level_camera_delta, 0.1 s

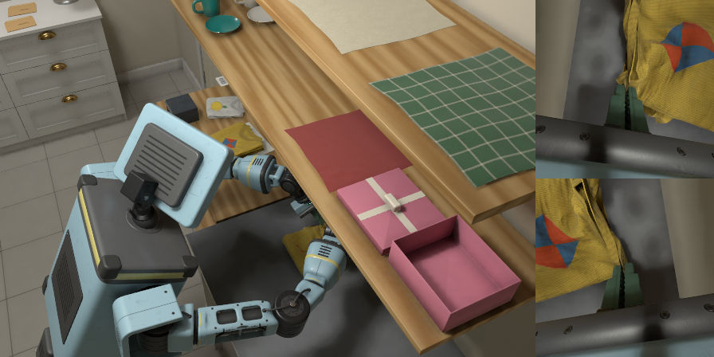R 232 1386 1065, 25 86 45, 83 -43 37, 3. L 159 1385 1176, 50 86 -13, -82 42 -38, 4. Base. Camera 1449, -2 71 71, 100 2 0

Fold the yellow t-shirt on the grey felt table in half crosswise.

R504504501501500499502 L503504502501500499496 B500500500
